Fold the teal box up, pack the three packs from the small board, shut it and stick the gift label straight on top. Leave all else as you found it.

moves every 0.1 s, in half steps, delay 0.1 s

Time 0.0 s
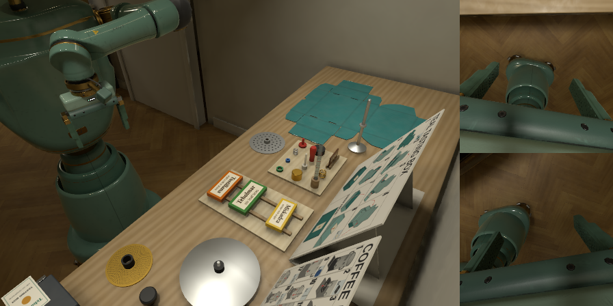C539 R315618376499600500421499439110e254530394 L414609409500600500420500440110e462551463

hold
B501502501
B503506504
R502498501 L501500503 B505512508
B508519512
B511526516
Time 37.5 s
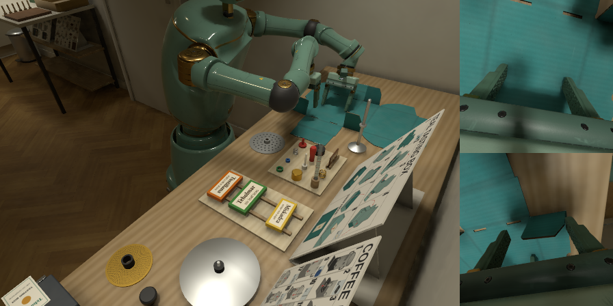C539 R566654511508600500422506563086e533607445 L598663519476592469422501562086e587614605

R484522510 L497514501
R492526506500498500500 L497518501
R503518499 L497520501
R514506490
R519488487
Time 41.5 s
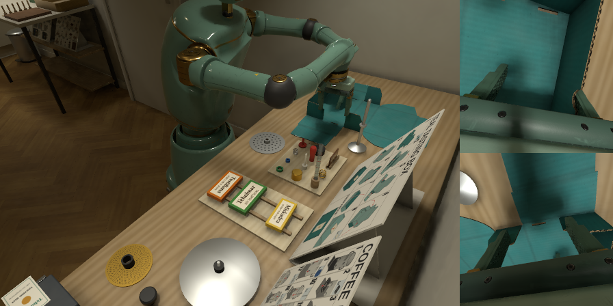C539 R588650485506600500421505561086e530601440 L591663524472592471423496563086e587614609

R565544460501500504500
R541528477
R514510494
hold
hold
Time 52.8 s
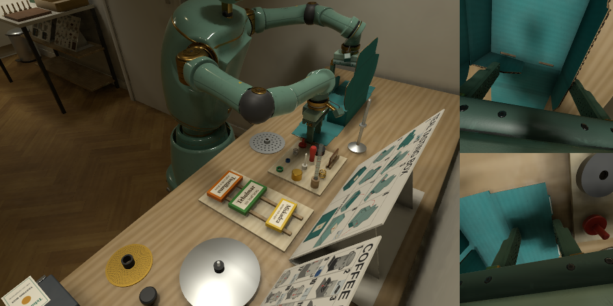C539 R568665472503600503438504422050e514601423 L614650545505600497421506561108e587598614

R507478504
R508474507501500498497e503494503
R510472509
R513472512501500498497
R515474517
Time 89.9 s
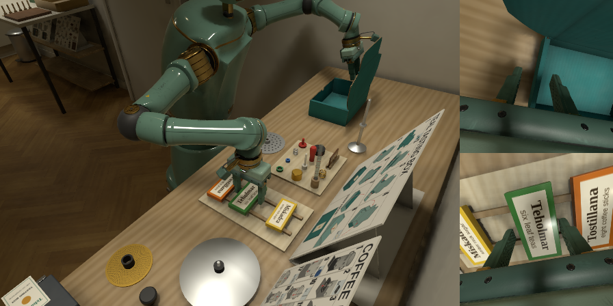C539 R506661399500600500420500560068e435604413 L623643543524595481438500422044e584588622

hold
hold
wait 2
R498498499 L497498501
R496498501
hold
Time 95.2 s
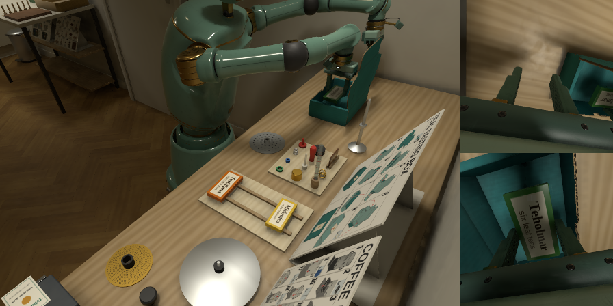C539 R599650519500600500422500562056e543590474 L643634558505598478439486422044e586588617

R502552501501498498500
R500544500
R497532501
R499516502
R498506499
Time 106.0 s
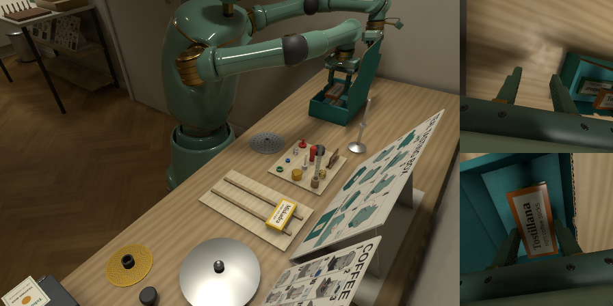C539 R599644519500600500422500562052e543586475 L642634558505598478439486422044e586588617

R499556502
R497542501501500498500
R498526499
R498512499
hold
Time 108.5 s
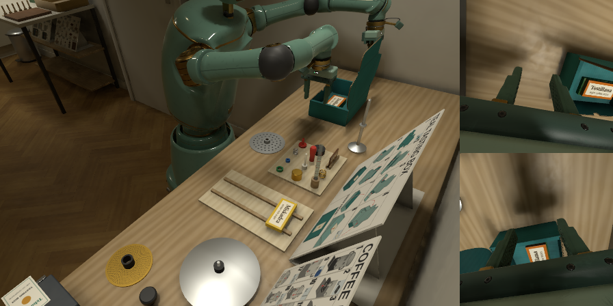C539 R570640492502600500421501561063e524579437 L642634558505598478439486422044e586588617

R429496419
R432498417499498502500
R434498416
R435498412
R438498411
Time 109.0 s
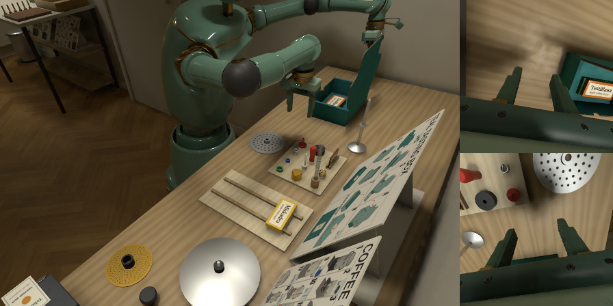C539 R553640472502600500419501559063e501580418 L642634558505598478439486422044e586588617

R441500410497498503500
R443500408
R447502408
R448502406499498502500
R451502403
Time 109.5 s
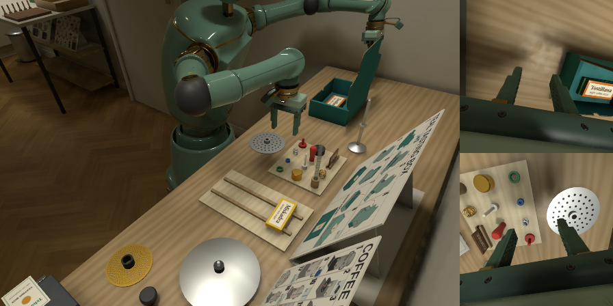C539 R537640448501600500419501558063e473585408 L642634558505598478439486422044e586588617

R456504400
R463506400497500501500
R468506397497498501500
R474508395
R481510395
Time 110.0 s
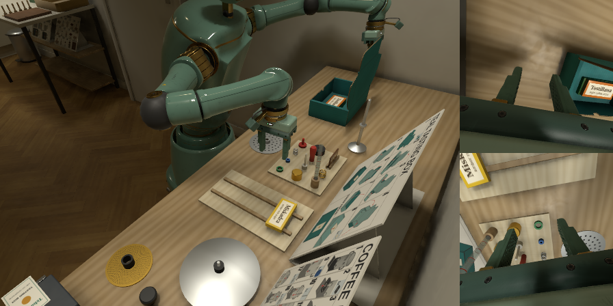C539 R524641418501600501418501557063e453593408 L642634558505598478439486422044e585588617

R492510394497498503500
R502512394
R518514397
R528516406e547478492
R518510443
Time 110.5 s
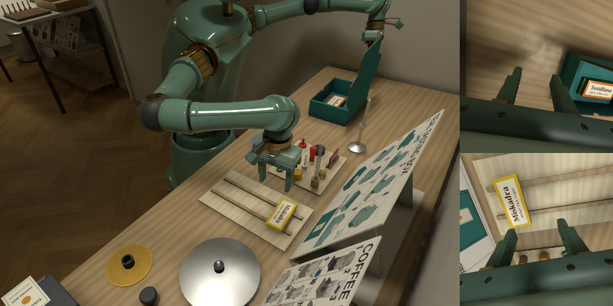C539 R523644393500600501417500556063e454594408 L642634558505598478439486422044e586588617

R505500478
R499498496
hold
R500504500 L500500500
R503520499500498500500
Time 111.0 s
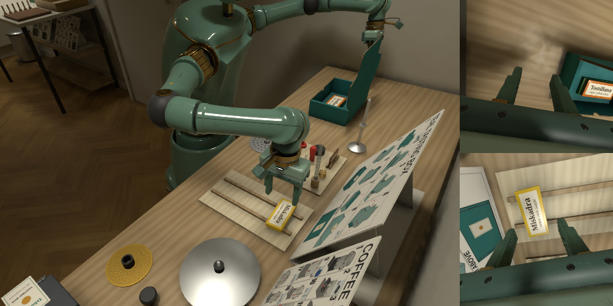C539 R526645383500600500417500556063e458591408 L642634558505598478439486422044e586588617

R504538499
R504548499
R502548501
R500540500
R500532500501498498500
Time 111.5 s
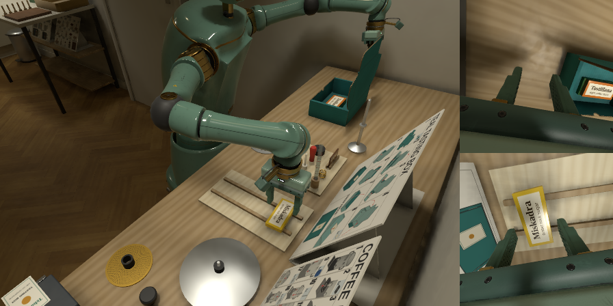C539 R527656382500600500417500555063e460594407 L643634558505598478439486422044e586588617

R500516500
R500504500
R499498502
hold
R500498500498500499479
hold
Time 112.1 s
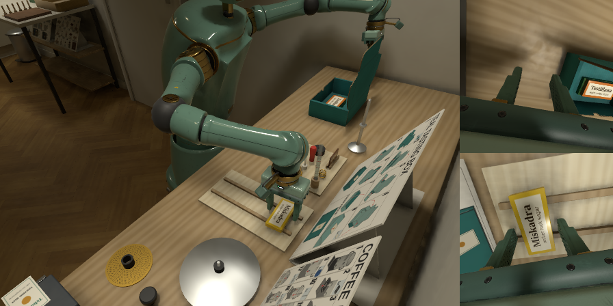C539 R527660382500600500416500555063e460595407 L643634558505598478439486422044e586588617

R497498501500500500500
hold
R500494500
R500468500500500500496
R496442507
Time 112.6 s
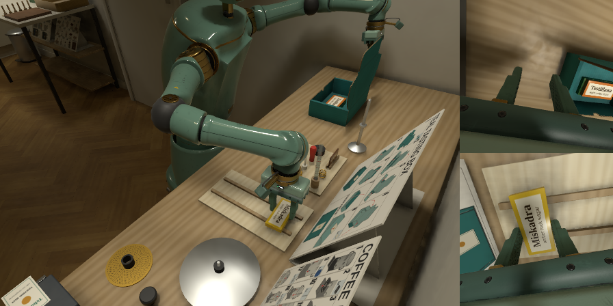C539 R527660382500600500416501555045e460595407 L643634558505598478439486422044e586588617

R478442537500502500500
R462458568
R466468586
R480472595502502501500
R496476599
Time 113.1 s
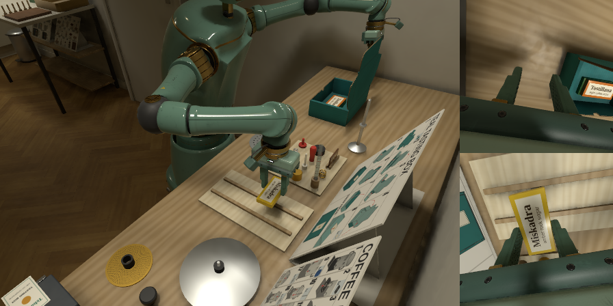C539 R521647395501600499417502555045e450595409 L642634558505598478439486422044e586588617

R506480600502502501500
R516482602
R523486600502502501500e540474494
R530488598e554466494
R536490598e564464495
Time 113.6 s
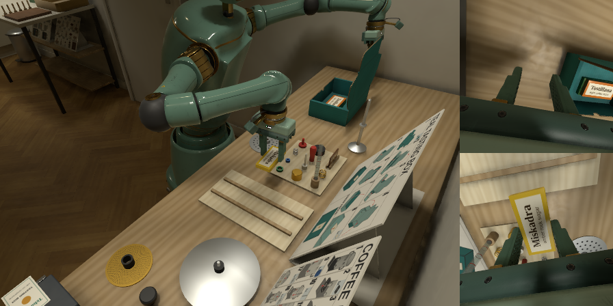C539 R524642422500600499418501557045e454593408 L643634558505598478439486422044e586588617

R541492595e575466501
R544492594503502499500e584468508
R546494592e589470511
R549494591503502499500
R553496590
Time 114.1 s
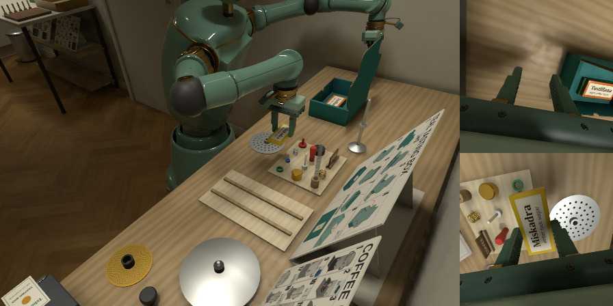C539 R536639447500600499418501558045e476583409 L642634558505598478439486422044e586588617

R556496589
R556498587503502499500
R557500585
R561500585
R561498585
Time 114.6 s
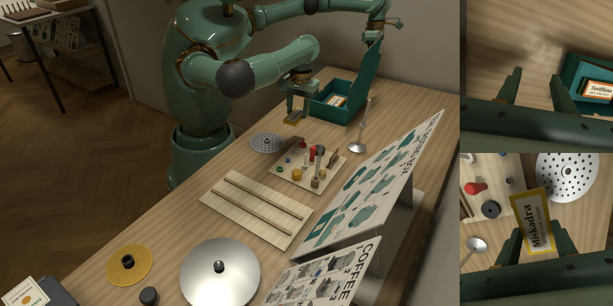C539 R552639470500600499419501559045e503579419 L643634558505598478439486422044e586588617

R562500583503502499500
R564502581
R567502580501502498500
R568502578501502498500
R570504577
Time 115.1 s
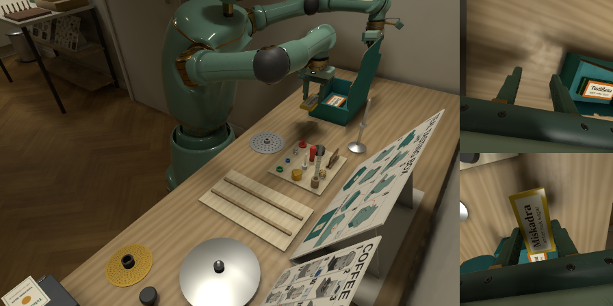C539 R568639490500600499420500560045e525579437 L643634558505598478439486422044e586588617

R571504575501502498500
R571506573
R574510570501502498500
R574520565
R566526557
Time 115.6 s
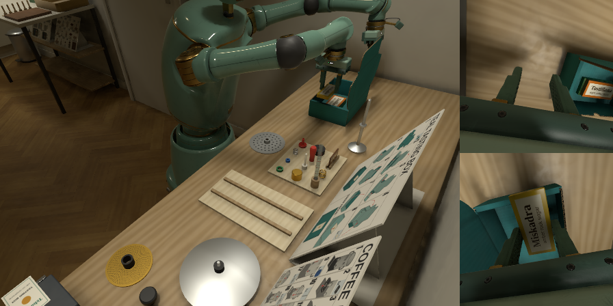C539 R590640512499600499421500562045e539581462 L643634558505598478439486422044e586588617

R540518534
R513506512
hold
hold
hold
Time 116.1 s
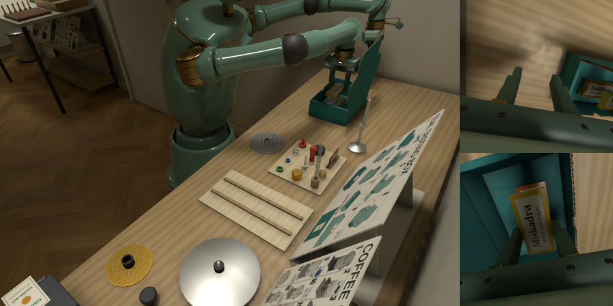C539 R599644519500600500421501562045e543585475 L643634558505598478439486422044e586588617

hold
R500518500
R500538500
R500544500
R497540501
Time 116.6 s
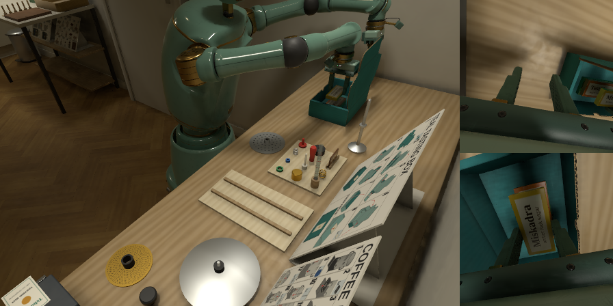C539 R599648519500600499421500562045e543588475 L643634558505598478439486422044e586588617

R497534501
R498524499
hold
hold
R500502500
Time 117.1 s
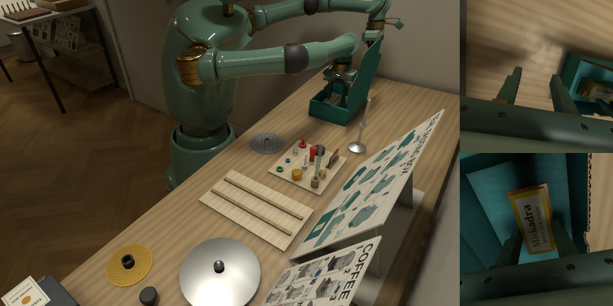C539 R599656519500600499421501562045e544592475 L643634558505598478439486422044e586588617

hold
hold
R498502499500500500531 L505500497501494503500
R498498499 L511500493501488503500
R499478497 L511500491501488503500
R497452497 L511498493501488504500
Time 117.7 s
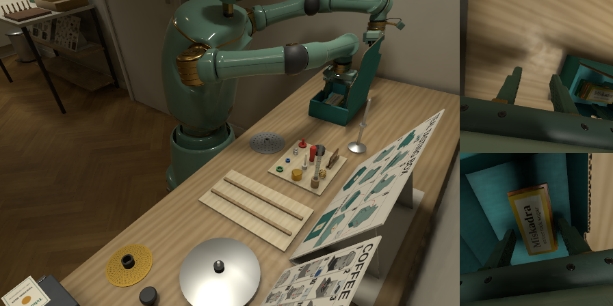C539 R599656519500600499421500562076e544592475 L644635558504598479443485419044e586588615

R495442496 L509498492501486504500
R495440496 L509500490501488503500
R494428494497500497500 L509500490501488503500
R493412489495500494500 L509500490499486502500
R495406488494500492500 L507500490499486502500
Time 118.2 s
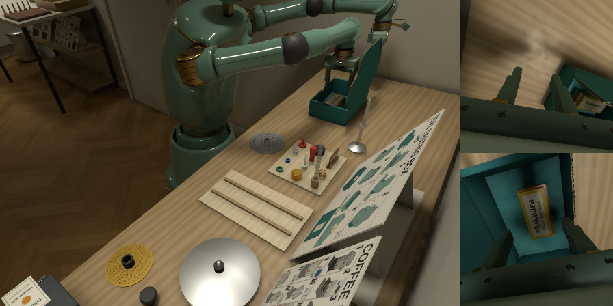C539 R598640518501600499421502562076e542582473 L647635555503598480453484413044e587588608

R498406487494500494500 L507500490501488504500
R500406485494500494500 L507500490501488504500
R504406482494500494500 L506500487501488503500
R509408480494500494500 L504498487501488503500
R514410477494500494500 L504498487501486503500
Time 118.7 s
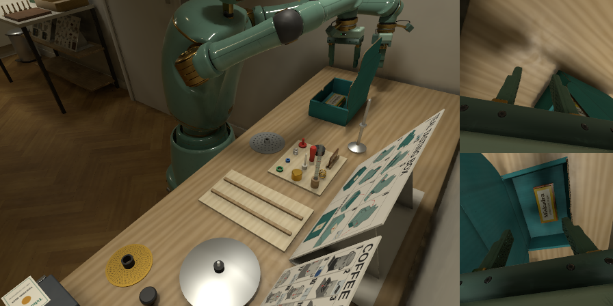C539 R598614514508599493422511561076e537566474 L650635552502598481465483408044e588588601

R522412471494502492500 L504500487501486503500
R527422469494502492500 L504500489501488503500
R537460463 L502498492499494502500
R543506465
R530544478
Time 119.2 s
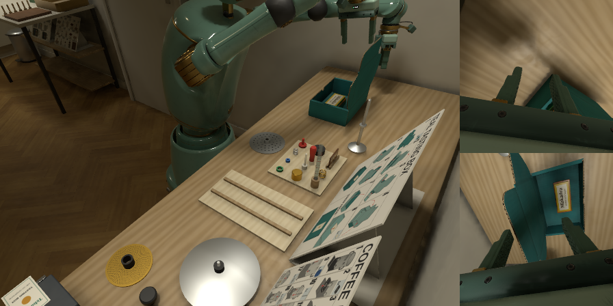C539 R605594506514598489423518561076e534559483 L651635549501598482475482405044e588588595

R511562493
R501540498
R498512499
L497498501
R497500501500498500500
